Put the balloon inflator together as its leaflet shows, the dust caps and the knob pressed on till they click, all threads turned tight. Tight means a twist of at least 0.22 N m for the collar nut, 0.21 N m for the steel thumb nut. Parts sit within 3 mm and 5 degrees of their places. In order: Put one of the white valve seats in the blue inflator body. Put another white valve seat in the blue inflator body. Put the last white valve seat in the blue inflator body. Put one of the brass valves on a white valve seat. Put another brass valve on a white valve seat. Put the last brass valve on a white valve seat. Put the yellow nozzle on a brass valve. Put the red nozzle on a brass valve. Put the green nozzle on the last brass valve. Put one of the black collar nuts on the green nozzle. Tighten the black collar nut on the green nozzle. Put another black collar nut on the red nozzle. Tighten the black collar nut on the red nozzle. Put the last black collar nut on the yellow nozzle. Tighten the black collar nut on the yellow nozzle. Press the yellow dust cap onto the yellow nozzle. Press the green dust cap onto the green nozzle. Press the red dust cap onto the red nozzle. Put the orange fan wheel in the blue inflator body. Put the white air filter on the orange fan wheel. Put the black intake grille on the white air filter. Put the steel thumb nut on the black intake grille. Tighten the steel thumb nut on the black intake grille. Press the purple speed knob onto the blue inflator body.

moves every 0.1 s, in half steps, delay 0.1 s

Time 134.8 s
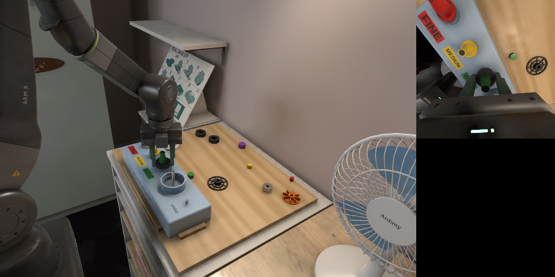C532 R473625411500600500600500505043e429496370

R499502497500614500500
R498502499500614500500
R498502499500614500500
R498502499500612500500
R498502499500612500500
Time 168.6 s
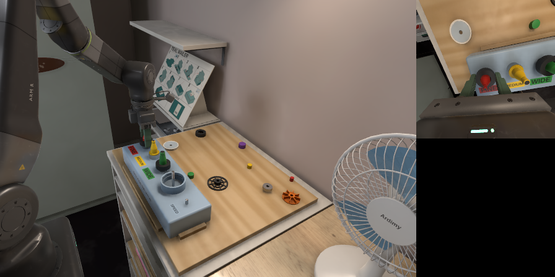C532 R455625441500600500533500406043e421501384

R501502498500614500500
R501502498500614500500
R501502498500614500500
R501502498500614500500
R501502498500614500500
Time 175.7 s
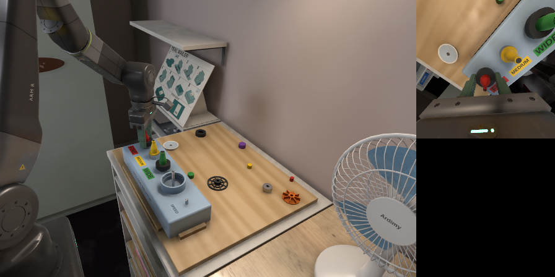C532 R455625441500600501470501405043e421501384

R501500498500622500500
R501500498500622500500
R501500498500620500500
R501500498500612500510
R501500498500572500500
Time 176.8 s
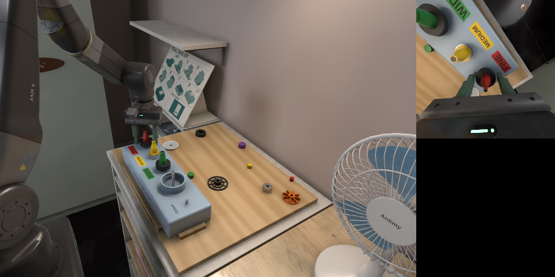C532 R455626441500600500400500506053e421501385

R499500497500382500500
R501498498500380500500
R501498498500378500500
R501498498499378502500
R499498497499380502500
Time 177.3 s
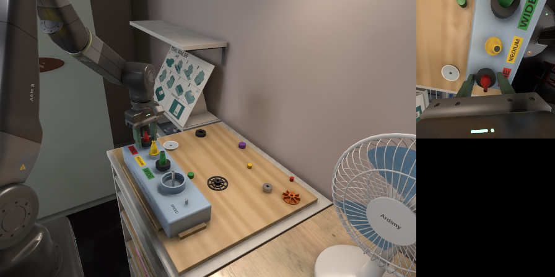C532 R455626441500600500443500418053e421501384

R499498497500380500500
R499498497500378500500
R499500497500378500500
R501500498500380500500
R501498496500380500500
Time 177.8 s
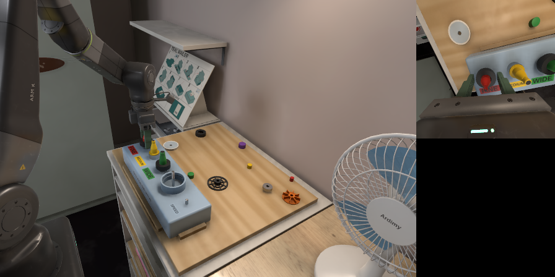C532 R455626441500600500550500413053e421501385

R499498497500380500500
R499498497500380500500
R499500497500380500500
R501498496500378500500
R501498496500378500500
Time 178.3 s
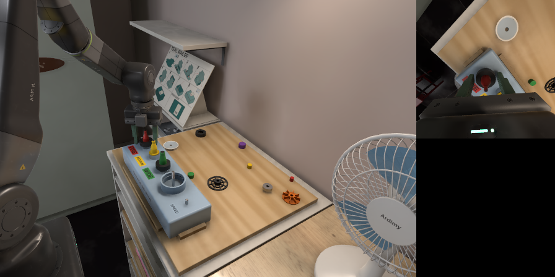C532 R455626441500600500600500507053e421501385

R501498498500380500500
R499500497500380500500
R499500497500380500500
R499498497500380500500
R501498498500378500500
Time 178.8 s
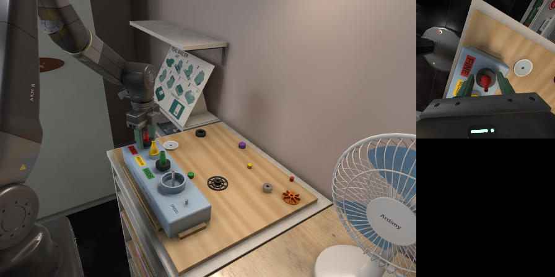C532 R455626440500600500537500593053e421501385

R501498498500378500500
R501498498500380500500
R499498497502380501500
R499498497502388501479
R499498496500428500500
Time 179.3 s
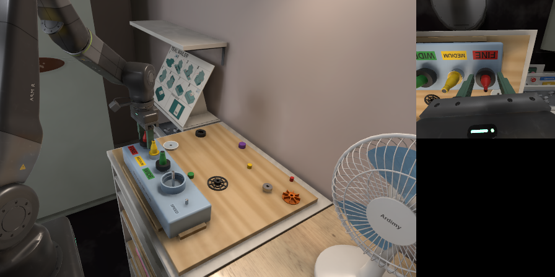C532 R455626441500600500433500574053e421501384

hold
R501500498
hold
hold
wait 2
R501500498500550500500
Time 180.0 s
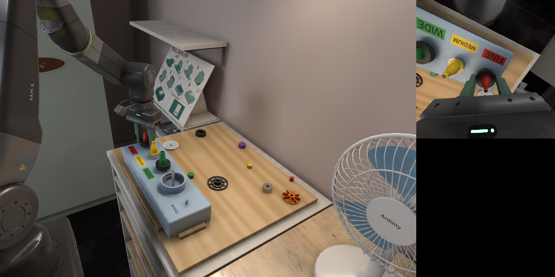C532 R455625440500600500413500549043e421501384

R501500498500600500500
R501500498500618500500
R501500498500620500500
R501500498500622500500
R501500498500620500500
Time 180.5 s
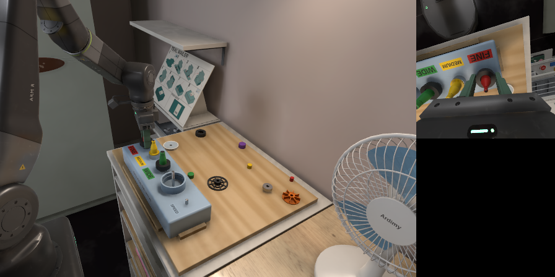C532 R455626441500600500475500597043e421501384

R501500496500620500500
R501500496500622500500
R501500496500622500500
R501500496500620500500
R501500496500620500500
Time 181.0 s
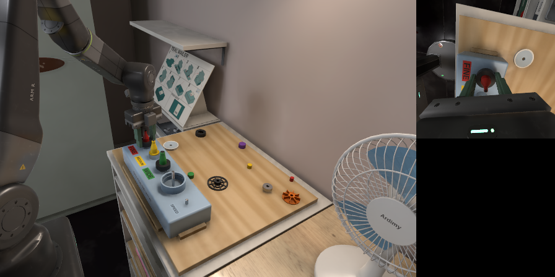C532 R455626441500600500576500565043e421501384

R501500496500622500500
R499500496500622500500
R499500496500620500500
R499500496500620500500
R499500496500622500500
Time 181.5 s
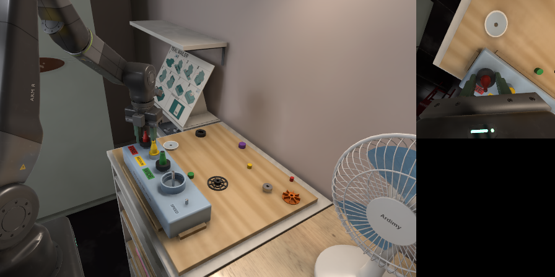C532 R455626441500600500591501460043e422501384

R499500496498622499500
R499500496498620499500
R499500496500620500500
R499500497500620500500
R499502497500622500500
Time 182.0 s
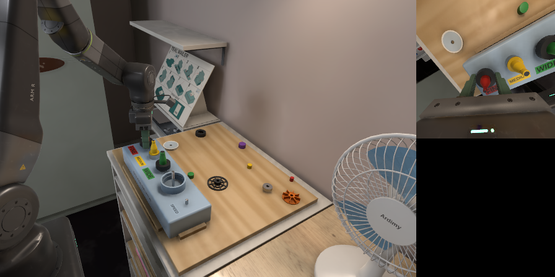C532 R455626441500600501503501400043e422501384

R499502497499622502500
R499502497499620502500
R499502497499620502500
R499502497499622502500
R499502497499614502510
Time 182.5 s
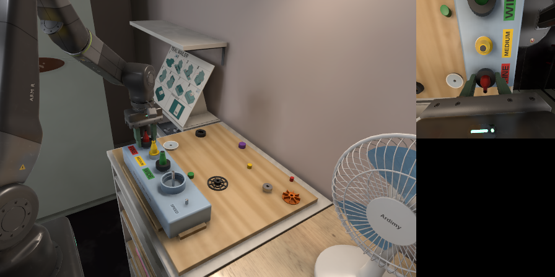C532 R455626440500600501411501453043e421501384

R499502497499572502500
hold
hold
hold
hold
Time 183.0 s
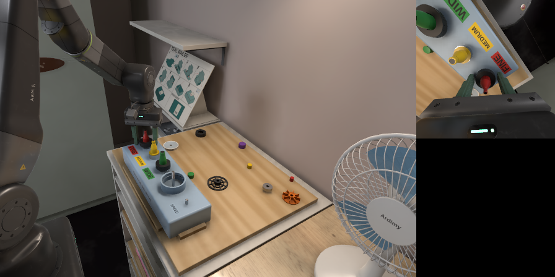C532 R455626440500600500400500506053e422501385

R501498498500452500500
R501498498500404500500
R501498498500384500500
R499496497500384500500
R499496497502384501500
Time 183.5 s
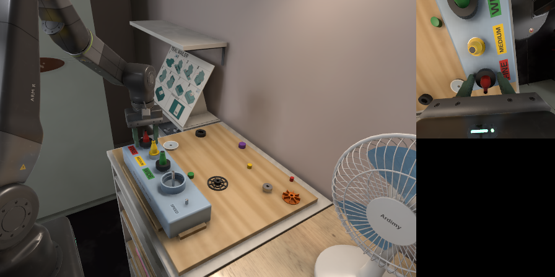C532 R455626440500600500412500452053e422502385

R499498497502384501500
R501500498500384500500
R501498498500382500500
R501498498500382500500
R499498497500384500500
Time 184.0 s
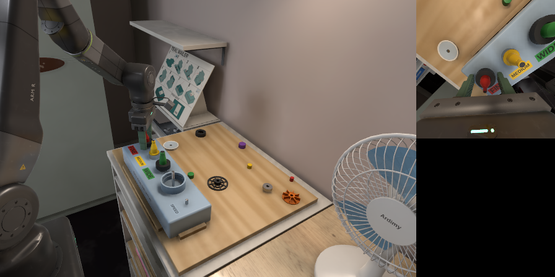C532 R455626441500600500501500400053e422501385

R499498497500384500500
R501498498500384500500
R501498498500384500500
R499498497500384500500
R499498497500382500500
